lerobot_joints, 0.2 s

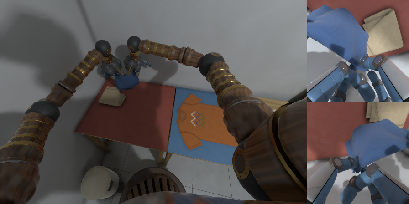R joints 25 77 -87 80 66 -77 38, 852 -48 253, 28 9 -96, 91 29 29, 4, tips 0 -9 178, -26 0 113, 3 15 180, -141 0 160. L joints 23 63 -68 80 46 -91 35, 861 90 253, 30 -2 -95, -94 18 -30, 5, tips 0 11 179, -26 0 113, -1 -14 179, -50 0 179. Torso joints 375. Base. Camera 111 -17 890, 57 -14 -81, -24 -97 0
{"right_j1.pos": 24.6, "right_j2.pos": 76.7, "right_j3.pos": -86.8, "right_j4.pos": 79.7, "right_j5.pos": 65.7, "right_j6.pos": -77.1, "right_j7.pos": 38.0, "right_grip.pos": 2, "right_thumb_x.pos": 0.0, "right_thumb_y.pos": -8.8, "right_thumb_z.pos": 178.0, "right_index_x.pos": -25.9, "right_index_y.pos": 0.0, "right_index_z.pos": 113.2, "right_middle_x.pos": 3.3, "right_middle_y.pos": 15.1, "right_middle_z.pos": 179.6, "right_ring_x.pos": -140.5, "right_ring_y.pos": 0.0, "right_ring_z.pos": 160.3, "left_j1.pos": 23.5, "left_j2.pos": 62.8, "left_j3.pos": -67.7, "left_j4.pos": 80.2, "left_j5.pos": 46.0, "left_j6.pos": -91.5, "left_j7.pos": 35.0, "left_grip.pos": 3, "left_thumb_x.pos": 0.0, "left_thumb_y.pos": 10.6, "left_thumb_z.pos": 178.8, "left_index_x.pos": -25.7, "left_index_y.pos": 0.0, "left_index_z.pos": 113.4, "left_middle_x.pos": -1.2, "left_middle_y.pos": -14.0, "left_middle_z.pos": 179.1, "left_ring_x.pos": -49.8, "left_ring_y.pos": 0.0, "left_ring_z.pos": 179.1, "t1.pos": 375.4, "forward.pos": 0.0, "left.pos": 0.0, "turn_left.pos": 0.0}

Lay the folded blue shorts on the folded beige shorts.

{"right_j1.pos": 24.2, "right_j2.pos": 76.8, "right_j3.pos": -86.7, "right_j4.pos": 79.1, "right_j5.pos": 65.6, "right_j6.pos": -77.2, "right_j7.pos": 38.4, "right_grip.pos": 0, "right_thumb_x.pos": 0.0, "right_thumb_y.pos": -1.4, "right_thumb_z.pos": 173.0, "right_index_x.pos": -25.3, "right_index_y.pos": 0.0, "right_index_z.pos": 113.5, "right_middle_x.pos": -0.2, "right_middle_y.pos": 1.5, "right_middle_z.pos": 172.3, "right_ring_x.pos": -140.0, "right_ring_y.pos": 0.0, "right_ring_z.pos": 160.4, "left_j1.pos": 23.5, "left_j2.pos": 63.0, "left_j3.pos": -67.6, "left_j4.pos": 79.6, "left_j5.pos": 46.2, "left_j6.pos": -91.1, "left_j7.pos": 34.0, "left_grip.pos": 0, "left_thumb_x.pos": 0.0, "left_thumb_y.pos": 1.7, "left_thumb_z.pos": 173.4, "left_index_x.pos": -25.8, "left_index_y.pos": 0.0, "left_index_z.pos": 114.3, "left_middle_x.pos": 0.5, "left_middle_y.pos": -1.4, "left_middle_z.pos": 172.6, "left_ring_x.pos": -50.2, "left_ring_y.pos": 0.0, "left_ring_z.pos": 179.0, "t1.pos": 375.5, "forward.pos": 0.1, "left.pos": 0.0, "turn_left.pos": 0.0}
